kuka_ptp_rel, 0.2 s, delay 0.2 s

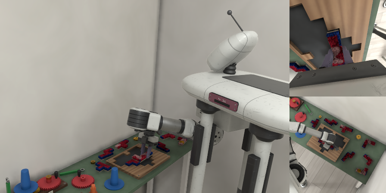R joints -81 104 104 131 91 82 17, 563 153 40, -8 19 -98, -91 -40 0, 30. Torso joints 615. Base. Camera -638 884 814, 83 -48 -29, -49 -87 6

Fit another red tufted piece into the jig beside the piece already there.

PTP_REL {A1 0.14, A2 -0.22, A3 0.52, A4 0.09, A5 0.50, A6 -0.24, A7 -0.30}
GRIP(24.9)
